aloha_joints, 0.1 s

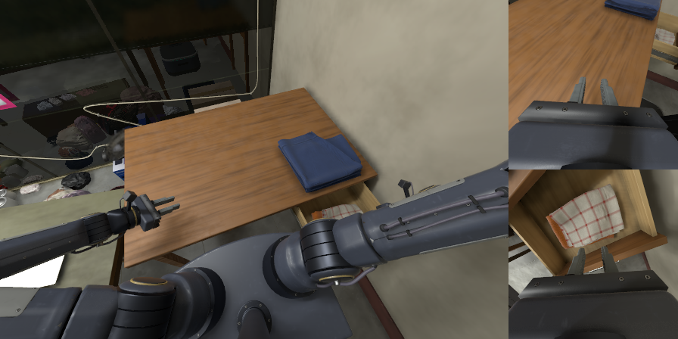R joints 105 20 22 115 -3 33 -62, 109 -519 817, 12 13 -98, -36 -92 -17, 30. L joints 64 37 36 129 44 26 -144, 374 180 872, 36 -75 -56, -90 -43 0, 28. Torso joints 505. Base. Head -17 57. Camera 38 -21 1505, 52 -16 -84, -30 -96 0
[1.120, 0.645, 0.624, 2.248, 0.774, 0.454, -2.520, 0.25, 1.835, 0.355, 0.392, 2.011, -0.058, 0.575, -1.078, 0.28, 0.505, 0.000, 0.000, 0.000, -0.300, 1.001]

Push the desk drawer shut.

[1.120, 0.645, 0.624, 2.249, 0.774, 0.454, -2.521, 0.25, 1.902, 0.366, 0.390, 2.005, 0.009, 0.611, -1.094, 0.29, 0.505, 0.000, 0.000, 0.000, -0.300, 1.001]
